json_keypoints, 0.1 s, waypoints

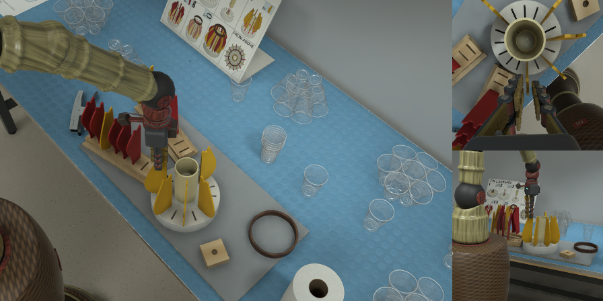R 525 69 1051, -1 0 -100, -45 -89 0, 14. Base. Camera 293 -598 2096, 32 49 -81, 90 -44 9
{"arm": {"points": [525.5, 69.0, 1170.9, 532.6, 84.0, 1050.9, 517.2, 53.7, 1051.0]}, "base": [0.0, 0.0, 0.000]}

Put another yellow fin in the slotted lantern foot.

{"arm": {"points": [525.4, 69.0, 1200.9, 532.6, 84.0, 1080.9, 517.2, 53.7, 1081.0]}}
